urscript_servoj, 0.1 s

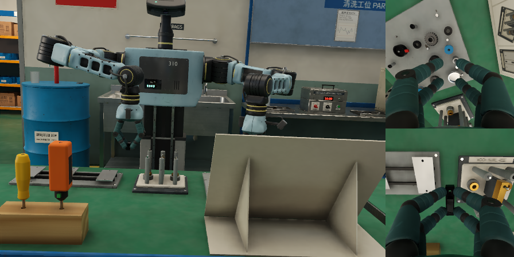R joints 102 34 -107 110 96 -78 -17, 421 -92 128, -1 -1 -100, -2 100 -1, 9, tips 18 -12 130, 19 13 130, -19 13 130, -19 -12 130. L joints 81 54 -81 88 -96 91 10, 524 295 125, 0 0 -100, 92 -40 0, 19, tips 18 17 131, 19 -18 131, -19 -18 131, -19 17 131. Torso joints 741. Base. Camera 1563 62 415, -98 4 -19, 4 100 5
servoj([1.7881, 0.5960, -1.8663, 1.9232, 1.6825, -1.3606, -0.2978]) # right
rq_move(234) # right
set_thumb([0.018, -0.012, 0.130]) # right
set_index([0.019, 0.013, 0.130]) # right
set_middle([-0.019, 0.013, 0.130]) # right
set_ring([-0.019, -0.012, 0.130]) # right
servoj([1.4096, 0.9403, -1.4163, 1.5417, -1.6677, 1.5889, 0.1784]) # left
rq_move(213) # left
set_thumb([0.018, 0.017, 0.131]) # left
set_index([0.019, -0.018, 0.131]) # left
set_middle([-0.019, -0.018, 0.131]) # left
set_ring([-0.019, 0.017, 0.131]) # left
set_torso([0.741])
set_base([0.000, 0.000, 0.0000])

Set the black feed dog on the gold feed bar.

servoj([1.7696, 0.3379, -1.8133, 1.7420, 1.7310, -1.3681, -0.2125]) # right
rq_move(255) # right
set_thumb([0.018, -0.004, 0.127]) # right
set_index([0.019, 0.001, 0.125]) # right
set_middle([-0.019, 0.001, 0.125]) # right
set_ring([-0.019, -0.001, 0.125]) # right
servoj([1.4103, 0.9411, -1.4154, 1.5425, -1.6663, 1.5898, 0.1783]) # left
rq_move(212) # left
set_thumb([0.019, 0.017, 0.131]) # left
set_ring([-0.019, 0.018, 0.131]) # left
set_base([0.000, 0.000, 0.0001])
